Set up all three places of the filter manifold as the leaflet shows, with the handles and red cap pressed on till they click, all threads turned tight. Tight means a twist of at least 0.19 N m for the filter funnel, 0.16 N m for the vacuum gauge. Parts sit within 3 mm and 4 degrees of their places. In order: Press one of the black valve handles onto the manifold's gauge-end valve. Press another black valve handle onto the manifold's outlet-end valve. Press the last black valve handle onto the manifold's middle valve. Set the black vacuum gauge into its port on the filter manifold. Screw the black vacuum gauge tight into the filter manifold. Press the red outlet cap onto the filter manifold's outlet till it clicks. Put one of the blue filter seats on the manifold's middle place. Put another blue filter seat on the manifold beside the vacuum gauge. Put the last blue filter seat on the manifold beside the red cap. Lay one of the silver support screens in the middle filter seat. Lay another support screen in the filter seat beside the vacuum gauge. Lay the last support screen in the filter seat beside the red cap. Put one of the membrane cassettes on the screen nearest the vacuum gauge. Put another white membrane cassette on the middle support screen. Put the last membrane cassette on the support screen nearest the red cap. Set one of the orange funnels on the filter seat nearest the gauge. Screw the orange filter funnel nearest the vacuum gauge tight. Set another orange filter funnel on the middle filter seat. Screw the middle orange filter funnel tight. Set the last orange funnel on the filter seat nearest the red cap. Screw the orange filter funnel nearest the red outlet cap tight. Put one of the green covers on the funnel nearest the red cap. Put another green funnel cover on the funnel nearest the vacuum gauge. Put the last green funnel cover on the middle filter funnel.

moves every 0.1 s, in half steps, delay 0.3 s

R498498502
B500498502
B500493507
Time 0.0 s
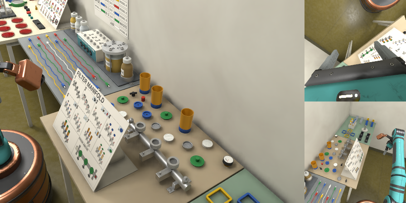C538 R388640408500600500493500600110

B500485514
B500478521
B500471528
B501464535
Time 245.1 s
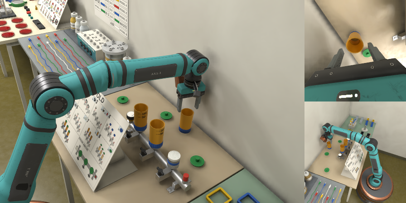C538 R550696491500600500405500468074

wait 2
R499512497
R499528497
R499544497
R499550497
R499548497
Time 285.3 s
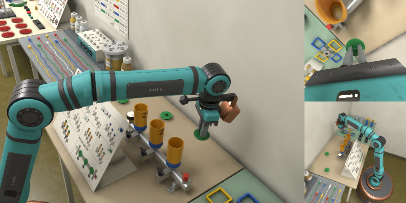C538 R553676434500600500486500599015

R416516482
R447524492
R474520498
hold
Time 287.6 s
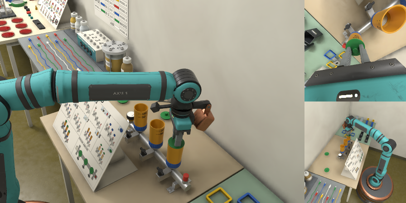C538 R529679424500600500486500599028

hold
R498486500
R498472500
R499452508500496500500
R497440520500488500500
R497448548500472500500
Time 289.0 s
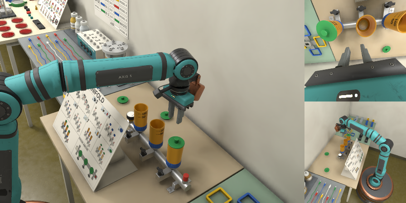C538 R529675450500600499429501571032

R497576637503406501500
R496576637502432500500
R498576636502456500500
R498576636
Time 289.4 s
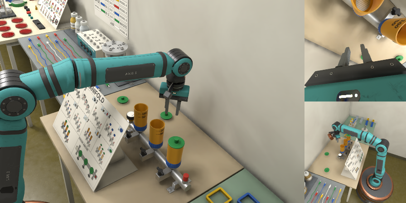C538 R529687474500600499401500512032

R499578631
R497578615
R497574591
R496560558
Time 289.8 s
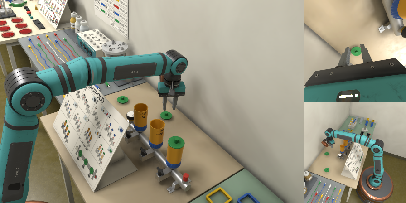C538 R529702500500600500401500486032

R498544530
R496524512
hold
hold
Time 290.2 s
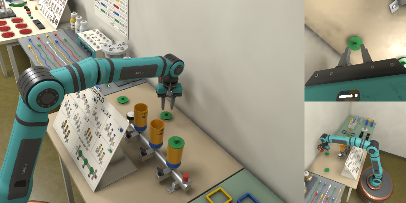C538 R529714513500600500401500486032

hold
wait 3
R500510498
R502524498
R502534498
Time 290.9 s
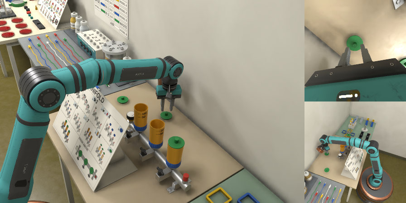C538 R529715513500600500401500486032

R500534498
R498526498
R498516498
R498506500
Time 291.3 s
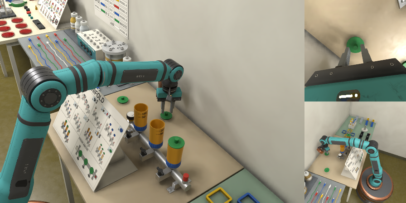C538 R530720513500600500401500486032

R498500500
R498498500500498500480
hold
hold
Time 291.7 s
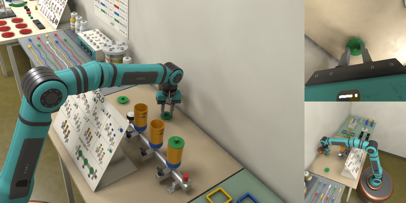C538 R530723513500600500401500486032

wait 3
R496482497
R492466497500502500500
R483432489500504500500
R475404480500506500500
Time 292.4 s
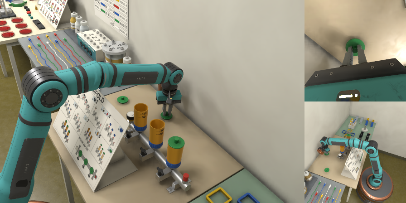C538 R530723513500600500401500485015

R464374465500510500500
R458356452500516500500
R454348440500522500500
R452350429500528500500
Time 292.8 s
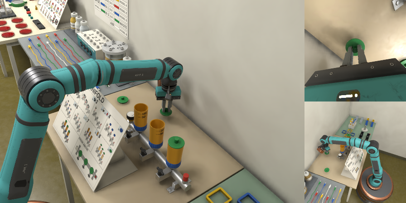C538 R528714512500600500401500487015

R448358417500538500500
R439370405498548500500
R425390395498556500500
R412414388500558500500
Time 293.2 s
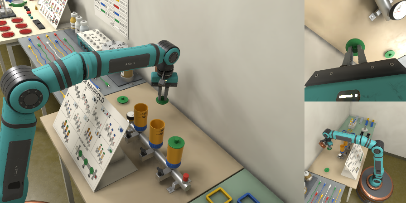C538 R520687501500600500400500501015

R412452389500550500500
R420486401500538500500
R441512430498522501500
R463524457
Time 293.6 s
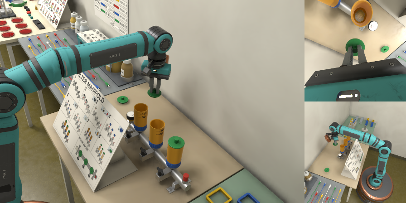C538 R509671486500600500404500529015

R481520480
hold
hold
hold
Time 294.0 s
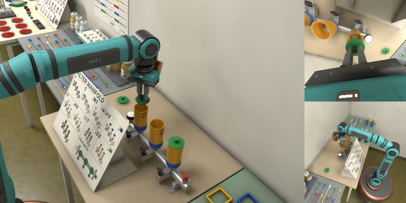C538 R498671472500600500411500545015

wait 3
R499504498
R499512498
R499518498
R497522499
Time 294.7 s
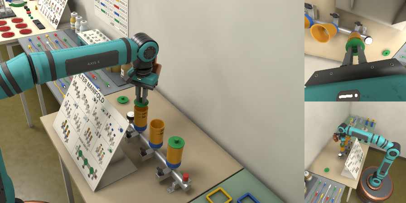C538 R498672472500600500411500545015

R497518499
R497516499
R496512497
R498510496
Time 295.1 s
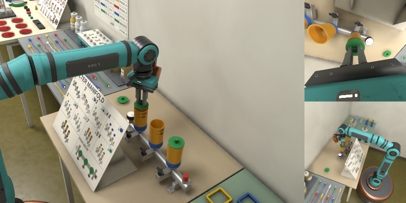C538 R498676472500600500411500545015

R499506498
R499502498502502499513
hold
hold
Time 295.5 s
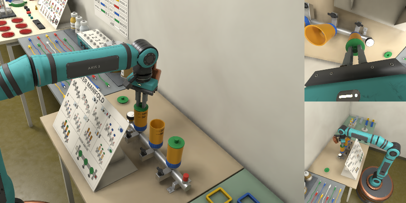C538 R498678472500600500411500545015

hold
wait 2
R497486499
R496472500
R497456508
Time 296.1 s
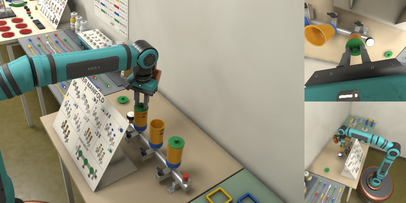C538 R498679472500600500411500545028

R498450521
R497466551
R492490581
R487520610
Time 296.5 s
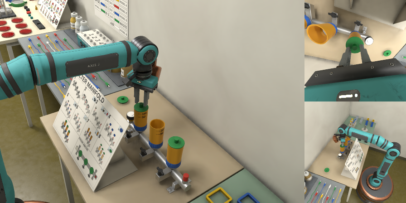C538 R498674473500600500411500545028

R481542626500502500504
R474560634500512500500
R467568634500524500500
R458572634500534500500
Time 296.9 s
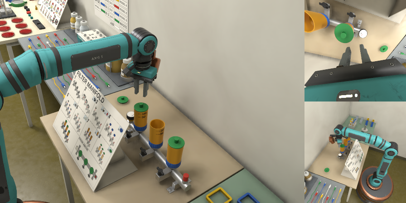C538 R496675490500600500411500546032

R451574631502540499500
R445576627502544499500
R439576623502546499500
R435582618502544499500
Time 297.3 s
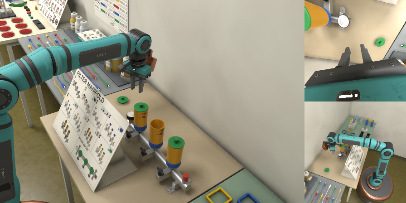C538 R492685510500600499418500557032

R435586608503538500500
R440588588501528501500
R452584567502520501500
R468568541
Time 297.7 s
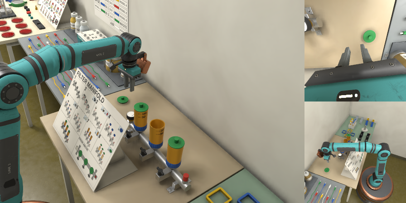C538 R482699531500600499436501576032

R482548519
R491524506
R497510501501502498500
hold
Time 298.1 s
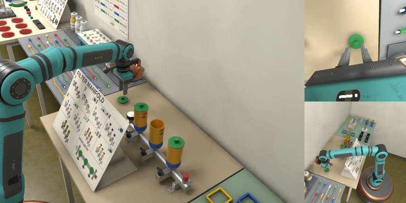C538 R475713542500600499445500583032

hold
hold
hold
hold
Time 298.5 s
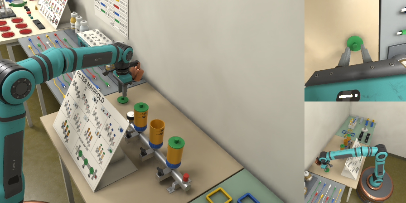C538 R474715543500600500445500584032

R498510499
R499524497
R499534497
R499534497
R498524499
R498514499
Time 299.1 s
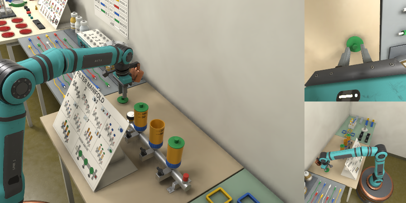C538 R474718543500600500445500584032

R498506499
hold
hold
R498498499500500500480
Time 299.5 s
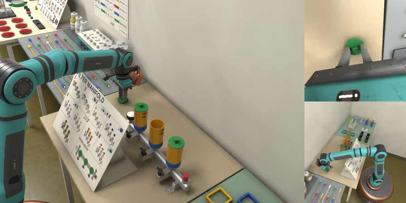C538 R474723543500600500445500584032

hold
hold
hold
hold
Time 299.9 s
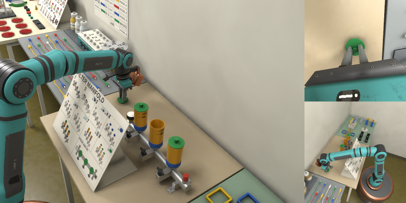C538 R474723543500600500445500584015

hold
R497484498
R499468497
R509438489
R523414479
R545394460
R564386442
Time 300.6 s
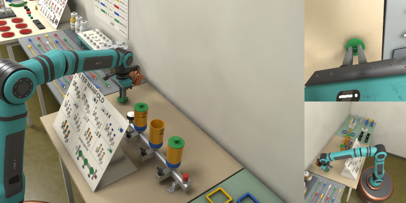C538 R474721542500600500445500584015

R579388423
R585394410
R587404399
R585410391
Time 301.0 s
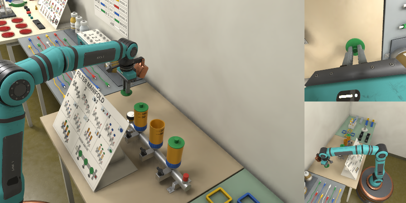C538 R483703535500600500445500584015

R581416383
R573420376
R566422369
R556426362
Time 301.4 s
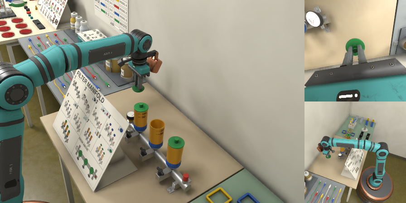C538 R496689521500600500445500584015

R547428359
R538434353
R527440348
R519450343
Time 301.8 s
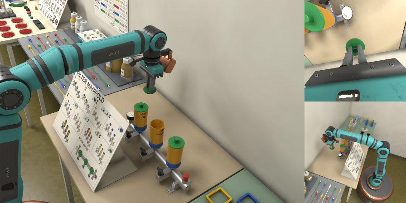C538 R508676500500600500445500584015

R507466342
R499482347
R493512371
R491536401
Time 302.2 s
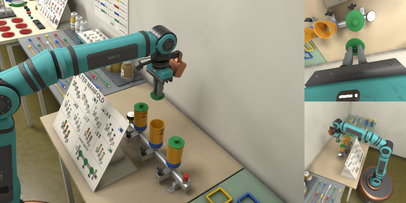C538 R514666474500600500445500584015

R492548440
R493542467
R496526488
hold
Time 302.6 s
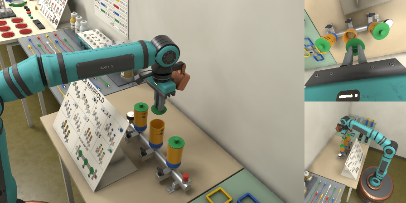C538 R514667450500600500445500584015

hold
hold
hold
hold
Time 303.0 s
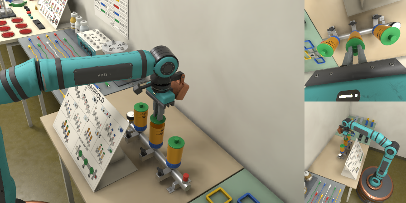C538 R514672448500600500445500584015

hold
R497504498
R497510498
R498518499
R498520499
R498518499
R497514498
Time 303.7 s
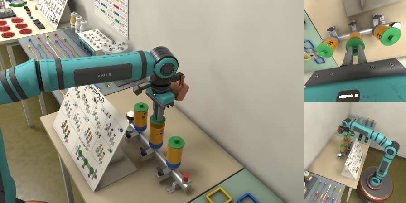C538 R513673448500600500445500584015

R497512498
R497510498
R498506499
R498502499500500500513
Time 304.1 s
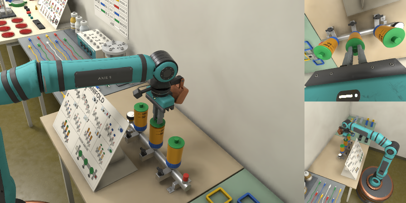C538 R513677448500600500445500584015

hold
hold
hold
hold
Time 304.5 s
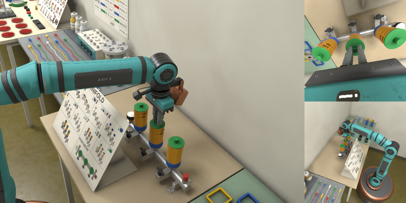C538 R513678448500600500445500584027

hold
R498486499
R497474498
R495450497
R491426496500500500540
R483398496500500500540
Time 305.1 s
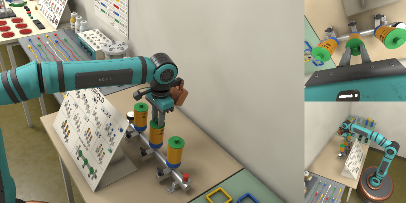C538 R514678448500600500445500584028

R476382496500500500527
R472384496
R473398497
R478424497
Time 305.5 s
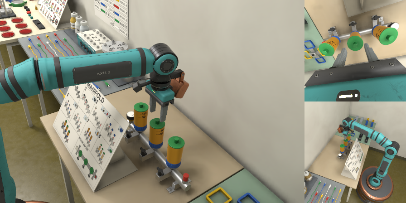C538 R512665448500600500445500584068

R485448497
R489470498
hold
R497494498
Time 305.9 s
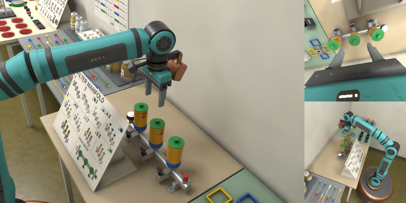C538 R508649447500600500445501584070

hold
hold
hold
hold
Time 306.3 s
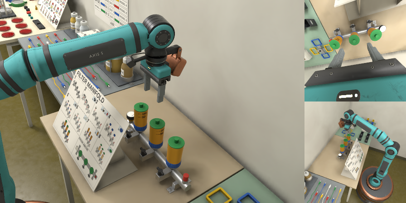C538 R508647447500600500445500584070

hold
hold
hold
hold
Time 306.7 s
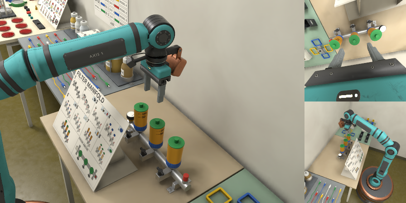C538 R508647447500600499445500584070

hold
hold
hold
hold
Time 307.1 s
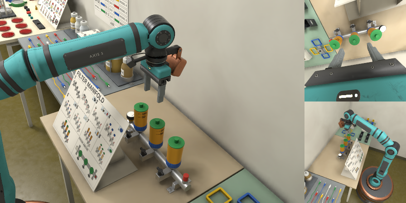C538 R508647447500600499445500584070

done
